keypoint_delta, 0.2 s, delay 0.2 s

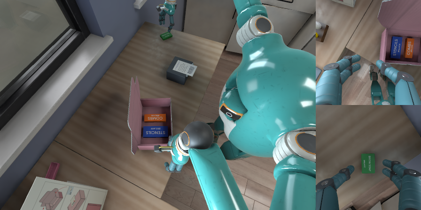R 19 740 961, -18 98 -11, -50 0 87, 66, tips 0 -42 146, 12 41 146, -12 41 147. L 15 632 128, -27 96 -1, -4 0 100, 36, tips 0 27 146, 12 -26 147, -12 -26 146. Base. Camera 824, -4 88 47, 100 4 0

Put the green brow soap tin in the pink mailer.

R502556500491500508506500495t500504500i500496500m500496500 L499500500501501496501501505t500500500i500500500m500501500 B500500500
